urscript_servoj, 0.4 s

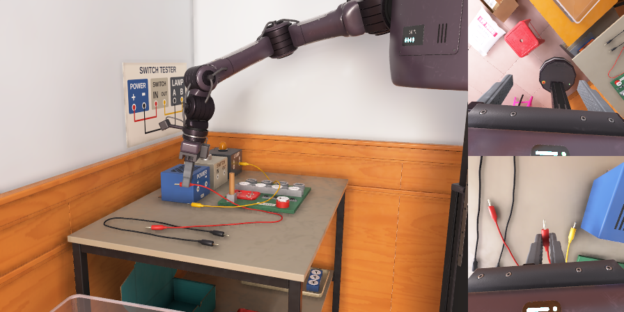R joints 69 60 -91 76 -60 -12 129, 533 -421 93, 17 -7 -98, -42 -91 0, 11. L joints 155 23 -140 92 -77 57 138, 487 202 523, 0 0 -100, 0 -100 0, 110. Torso joints 842. Base. Camera 814 724 413, -34 -92 -21, -94 34 0
servoj([1.1998, 1.0446, -1.5909, 1.3255, -1.0452, -0.2123, 2.2498]) # right
rq_move(230) # right
servoj([2.7077, 0.3932, -2.4376, 1.5994, -1.3503, 0.9872, 2.4153]) # left
rq_move(0) # left
set_torso([0.842])
set_base([0.000, 0.000, 0.0000])

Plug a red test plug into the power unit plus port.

servoj([1.1113, 1.2363, -1.5478, 1.5236, -1.0353, -0.2764, 2.5075]) # right
rq_move(255) # right
set_base([0.000, 0.000, 0.0003])
